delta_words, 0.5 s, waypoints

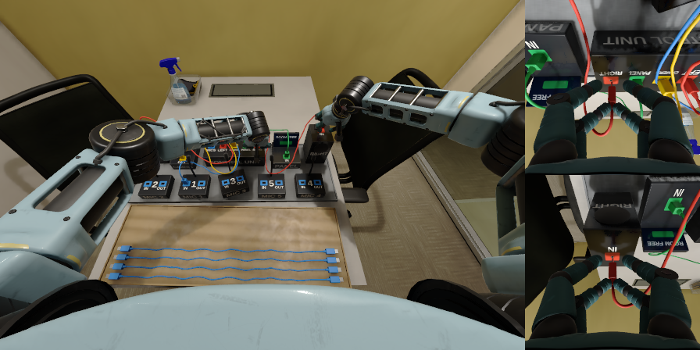R 235 480 526, 0 88 48, -100 1 -1, 25, tips 19 -21 131, 19 21 131, -19 9 128, -19 -9 129. L -23 554 508, -2 86 52, -100 -2 -1, 26, tips 19 21 131, 19 -21 131, -19 -9 130, -19 8 130. Base. Head 0 57. Camera 686, 0 84 54, 100 0 0

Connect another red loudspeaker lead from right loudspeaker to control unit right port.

R down 11 away 8 open 1t500500500i500500500m500484491r500516491 L down 11 away 9 close 1i500500500m500524486r500477486 B500500500
